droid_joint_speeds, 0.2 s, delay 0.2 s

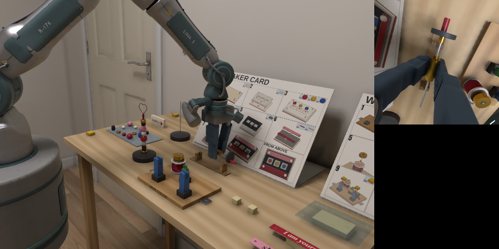R joints 10 41 96 0 43 -119, 606 -104 854, 0 0 -100, -95 -32 0, 14. Torso joints 148. Base. Camera 177 -872 1245, 38 87 -32, 92 -40 2

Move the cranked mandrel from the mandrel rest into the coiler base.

[0.17, -0.35, 0.37, 0.00, -0.02, -0.17, 1.00, 0.000, 0.000, 0.000, 0.00]
